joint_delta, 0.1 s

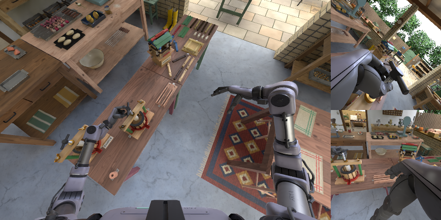R joints 16 47 116 84 -86 9, 461 -292 459, -26 42 -87, 86 52 0, 96, tips 15 -12 123, 26 105 124, 5 106 125, -16 106 122, -40 102 103. L joints -10 31 99 109 -33 2, 476 242 298, 26 -95 -17, -97 -26 1, 8, tips 16 -35 124, 21 -58 125, 5 -58 124, -12 -43 55, -28 -40 51. Torso joints 694. Base. Head 0 69. Camera 216 0 981, 36 0 -93, 0 -100 0

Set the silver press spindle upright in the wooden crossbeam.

R500499500500500500500t500500500 L505495487506494487492t506467484i499518492m500515492r500500500l500500500 B500500500
